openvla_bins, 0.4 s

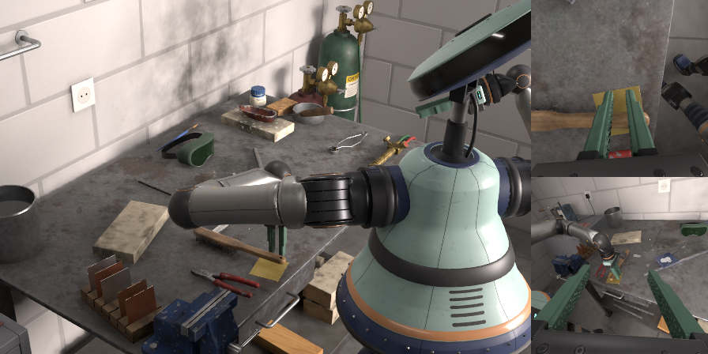R 367 -153 1698, -94 30 18, 12 -19 97, 80. L 29 182 1823, 1 82 57, 89 25 -38, 16. Camera 1107, 3 -86 -50

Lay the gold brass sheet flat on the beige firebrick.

128 128 128 128 128 128 255 127 139 134 126 127 129 52
